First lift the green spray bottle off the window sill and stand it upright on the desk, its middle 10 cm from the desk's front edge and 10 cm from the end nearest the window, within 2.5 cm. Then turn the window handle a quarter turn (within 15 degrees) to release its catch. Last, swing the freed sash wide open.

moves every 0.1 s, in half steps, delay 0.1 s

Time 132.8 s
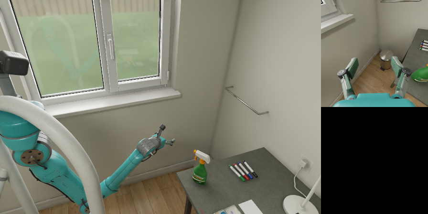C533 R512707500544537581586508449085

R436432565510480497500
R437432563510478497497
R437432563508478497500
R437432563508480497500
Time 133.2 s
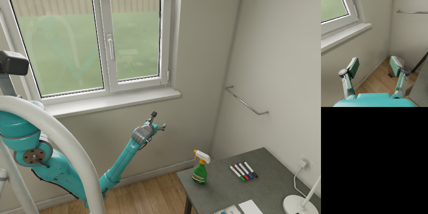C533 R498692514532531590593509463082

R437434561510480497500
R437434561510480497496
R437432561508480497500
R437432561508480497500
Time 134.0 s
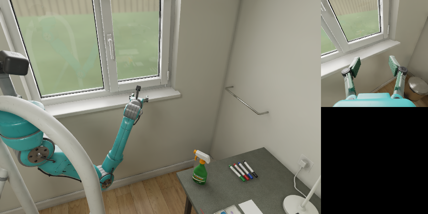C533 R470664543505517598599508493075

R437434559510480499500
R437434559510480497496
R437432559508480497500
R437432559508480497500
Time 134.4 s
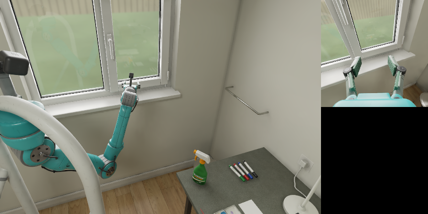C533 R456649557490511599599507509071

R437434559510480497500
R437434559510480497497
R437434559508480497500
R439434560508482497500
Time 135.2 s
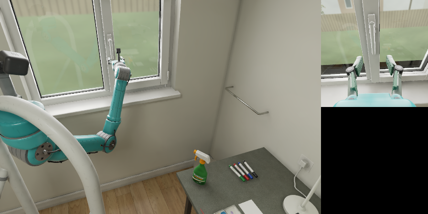C533 R430623587465500594594500535063

R466478573502498500500
R475486562502500500495
R480492552
R485496541500502500500
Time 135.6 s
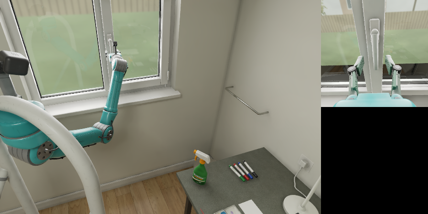C533 R423620602464500593593500536058

R489498531
R494498519
R497498508
R500498500500500500497
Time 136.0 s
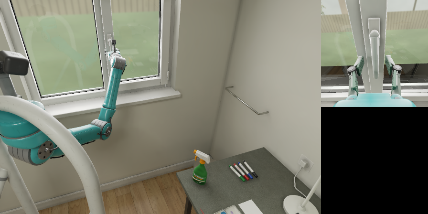C533 R421620607464500593593500536058

hold
R500496496500500500460
R498496496500500500460
R500498498500500500460
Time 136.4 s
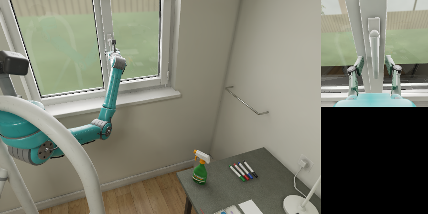C533 R421620607464500593593500536052

R500498498500500500460
R500496496500500500464
R498496496
hold
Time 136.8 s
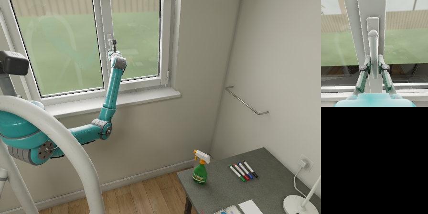C533 R422620608464500593593500536016

hold
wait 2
R500496498503500492500
R506496501508500485500
R514494502511500473500
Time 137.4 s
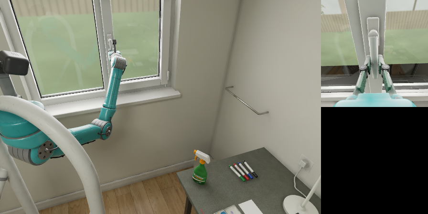C533 R422620608464500593593499536016

R520494504514502463500
R527492507517504460500
R533492510517504458500
R535490510517504458500
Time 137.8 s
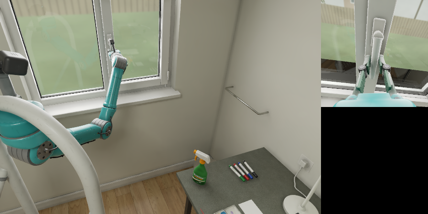C533 R423620608463500593590475536020

R535486510517504458500
R535484510519506460500
R535480510519506460500
R533478510519506460500
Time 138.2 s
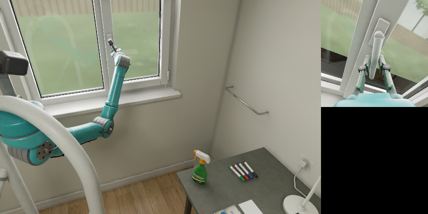C533 R427619610462501593579449533020

R533476508519506460500
R531472507519506460500
R529470507519504460500
R527468507521504460500
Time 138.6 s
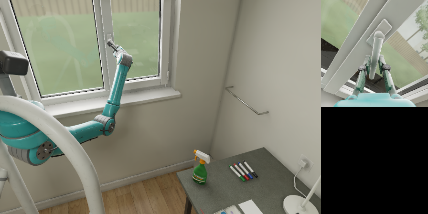C533 R430617611462502593563427527020

R526466505521504460500
R522464504520504462500
R520462504520504462500
R518460502522504460500
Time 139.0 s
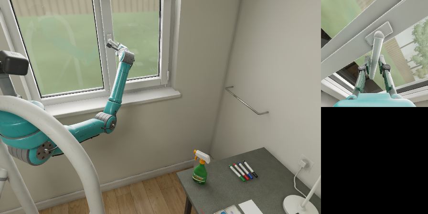C533 R433614612463503593542411519020

R516458502522504460500
R514456502522502460500
R510456499522502460500
R508454499522502460500
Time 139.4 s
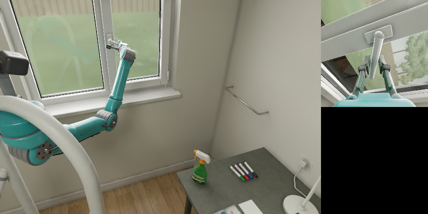C533 R435610613463503593517402510020

R504454498522502460500
R502454496522500460500
R498456496520500464500
R498458496517500470500
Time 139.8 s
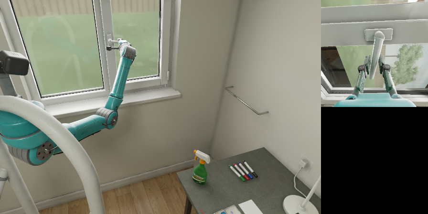C533 R436607613464503593493400500021

R496462496515500477500
R497466494514500485500
R497460494
hold
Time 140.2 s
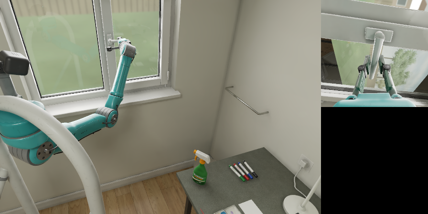C533 R436605613465503593483401496021

R495462493509500493500
hold
hold
R497468490508498501500
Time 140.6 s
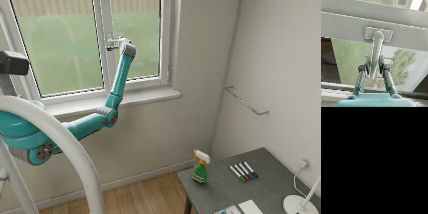C533 R436605613465503593482402496020

R500472486505498507500
R504476478501496512500
R509482471498494516500
R514486463498494516500
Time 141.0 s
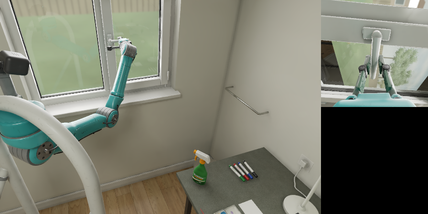C533 R437605611462502593492400499018

R519488456499494512500
R531490441502496504500
R544492428
R555494422502500500500
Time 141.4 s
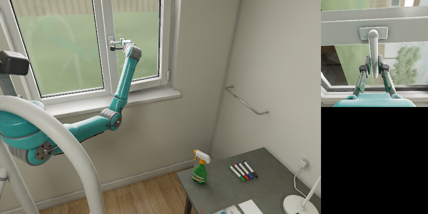C533 R444605601458501591500400501016

R561494420
R567494425
R570496429500504500500
R576496434
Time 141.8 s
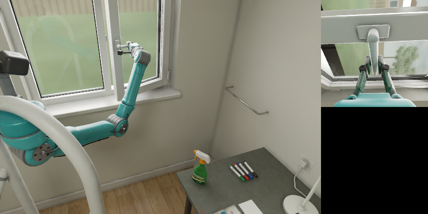C533 R458605585458500591500400500016

R579496436500504502500
R583496441
R586496447500504500500
R588496451500504500500
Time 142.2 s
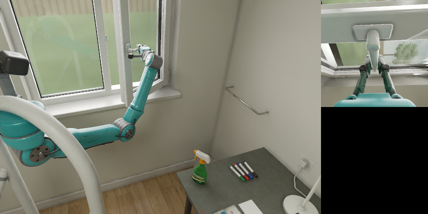C533 R476605573459500591500400500016

R591496456500506500500
R595496462
R596496466500504500500
R598496471
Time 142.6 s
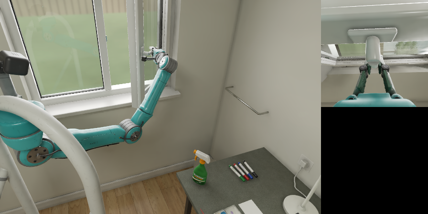C533 R496605565461500592500400500016

R599496477500504500500
R599496481500506500500
R596496486
R588496490502506500500
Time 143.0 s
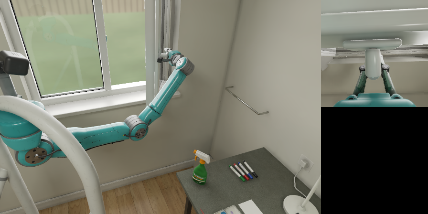C533 R517605562463500593500400501016

R577496492
R567496495
R559496494500504500500
R547496493
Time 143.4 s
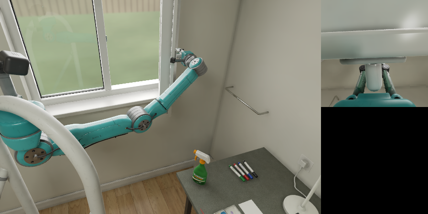C533 R533605564464500593501400500016

R537496492
R523496490
hold
R506496487500504498500
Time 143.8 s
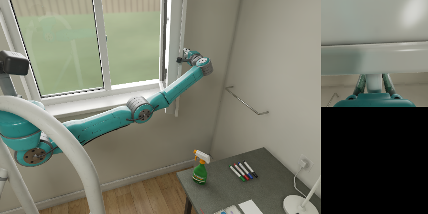C533 R539605565464500593501400500016

hold
hold
R506500487500502500534
hold
hold
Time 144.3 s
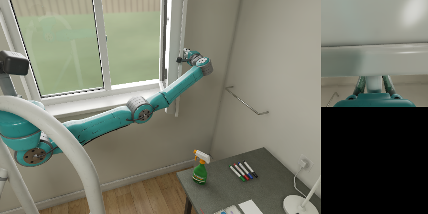C533 R539605565465500594501400500016

hold
hold
R498504498
hold
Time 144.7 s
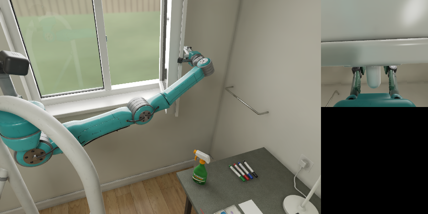C533 R540605563466500594500400500050

hold
R496498496
R500498484
R506498466
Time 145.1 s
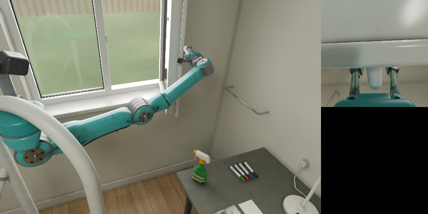C533 R540605562466500594500400500050

R512498445
R514496429500500498503
R513498419500502500500
R509496415500506500511
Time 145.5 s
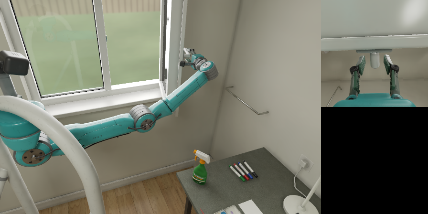C533 R544605547467500594500400500050

R504498410500508500500
R498498407502510500507
R495498417502512500500
R493496433500510500503
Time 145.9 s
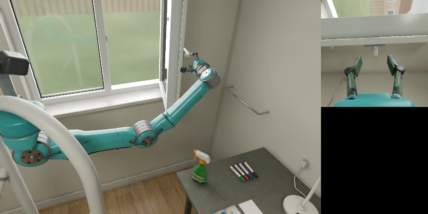C533 R544605528476500597500400500067

R493496451500506500500
R496496465500504500500
hold
R497496494
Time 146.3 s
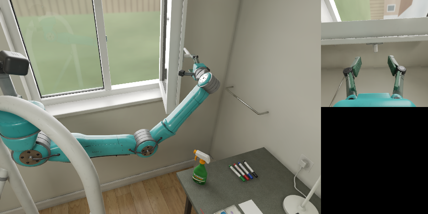C533 R544605520480501598500400501070

hold
hold
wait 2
R494496499
hold
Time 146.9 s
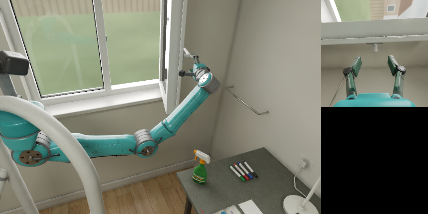C533 R544605520479500598500400501070

R494496499
R496496500
hold
hold
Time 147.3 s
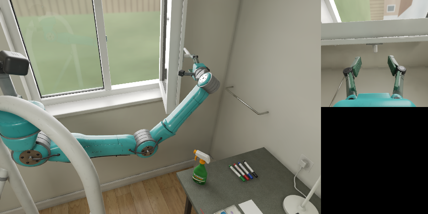C533 R544605521479500598500400501070

hold
hold
hold
hold
